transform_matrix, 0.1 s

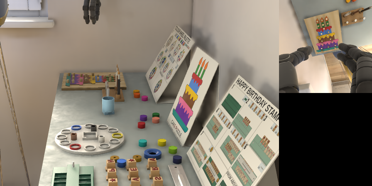R 541 272 310, 0 -1 -100, -39 -92 1, 70, tips 0 -47 177, 15 45 178, -15 45 178. Camera 292 -1867 648, 21 93 -31, 98 -21 2
matrix: 0.923 -0.385 0.003 0.541 -0.385 -0.923 -0.007 0.272 0.005 0.005 -1.000 0.310; gripper: 0.070; thumb: 0.000 -0.047 0.177; index: 0.015 0.045 0.178; middle: -0.015 0.045 0.178

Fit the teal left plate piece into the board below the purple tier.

done
